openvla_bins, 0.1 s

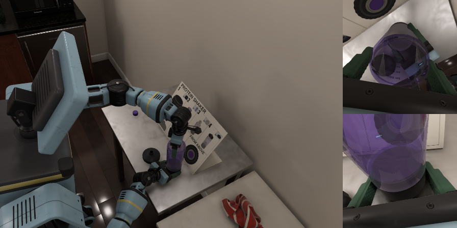R 9 278 1371, 68 -12 73, 64 57 -51, 79. L 25 160 1257, -8 70 71, -26 67 -69, 91. Base. Camera 1191, 8 -69 -72

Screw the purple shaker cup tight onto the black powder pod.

128 128 128 128 128 128 160 128 128 128 128 128 128 246 128 128 128
